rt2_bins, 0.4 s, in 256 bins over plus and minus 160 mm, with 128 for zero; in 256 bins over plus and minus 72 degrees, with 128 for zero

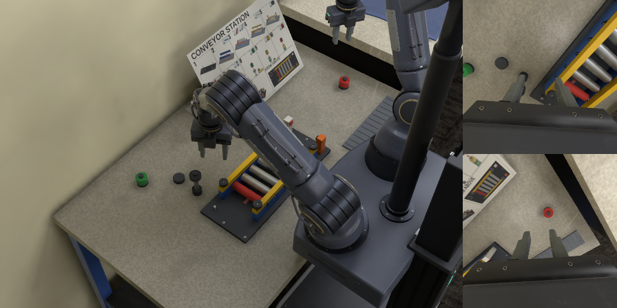R 429 -424 216, 0 0 -100, -55 -84 0, 34. L 480 139 132, 0 0 -100, -86 -52 0, 54. Base. Camera -293 905 1447, 43 -47 -77, -76 -65 -3

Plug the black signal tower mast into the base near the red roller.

0 128 128 128 128 128 128 177 139 174 124 128 128 163 130 128 128 128
